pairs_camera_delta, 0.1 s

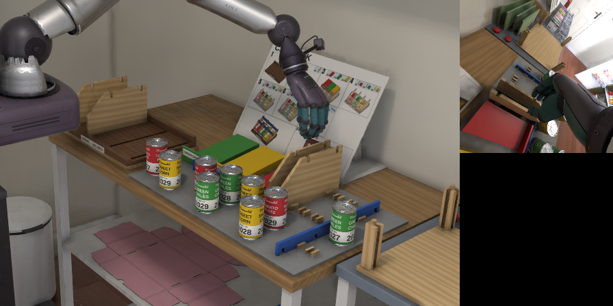R 185 -56 1804, -12 87 47, 64 43 -63, 19, tips 15 30 124, 21 64 125, 4 64 125, -12 65 122, -28 67 109. Base. Camera 1662, 4 -92 -39

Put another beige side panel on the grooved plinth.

position x=+21 y=+26 z=-6 rotation rx=+0.0 ry=+0.2 rz=-0.3 grip=-1 thumb thumb_x=+0 thumb_y=+0 thumb_z=+0 index index_x=+0 index_y=-1 index_z=+0 middle middle_x=+0 middle_y=+0 middle_z=+0 ring ring_x=+0 ring_y=+0 ring_z=+0 little little_x=+0 little_y=+0 little_z=+0 | base forward=+0 left=+0 turn_left=+0.0
